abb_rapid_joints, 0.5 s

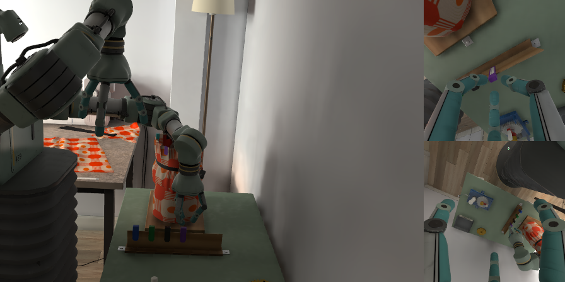R joints 123 33 -75 107 -107 143 119, 356 -140 477, 0 0 -100, 0 100 0, 142, tips 0 -82 147, 71 41 147, -71 41 147. L joints 84 28 -93 91 -128 102 37, 532 127 114, 0 0 -100, 100 9 0, 28, tips 0 22 147, 19 -11 147, -19 -11 146. Torso joints 334. Base. Camera 581 -1113 751, 1 95 -30, 100 2 8
T_ROB_R: MoveAbsJ [123.4,33.0,-75.2,106.9,-107.2,142.6,119.0], vmax, fine, tool0;
T_ROB_R: g_MoveTo 142.1;
T_ROB_R: Set_thumb [0.0,-81.8,146.7];
T_ROB_R: Set_index [70.7,40.8,146.7];
T_ROB_R: Set_middle [-70.7,40.8,146.7];
T_ROB_L: MoveAbsJ [84.0,27.7,-92.5,90.8,-127.7,102.1,36.7], vmax, fine, tool0;
T_ROB_L: g_MoveTo 27.6;
T_ROB_L: Set_thumb [0.0,21.6,146.5];
T_ROB_L: Set_index [18.8,-11.2,146.7];
T_ROB_L: Set_middle [-19.0,-10.9,146.2];
Set_torso [333.8];
Set_base [0.0,0.0,0.0];

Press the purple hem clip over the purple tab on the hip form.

T_ROB_L: MoveAbsJ [81.3,27.2,-93.0,89.7,-129.0,99.8,37.5], vmax, fine, tool0;
T_ROB_L: g_MoveTo 19.7;
T_ROB_L: Set_thumb [0.0,19.2,146.0];
T_ROB_L: Set_index [14.7,-8.6,145.7];
T_ROB_L: Set_middle [-16.0,-9.3,145.7];
Set_base [0.0,0.1,0.0];
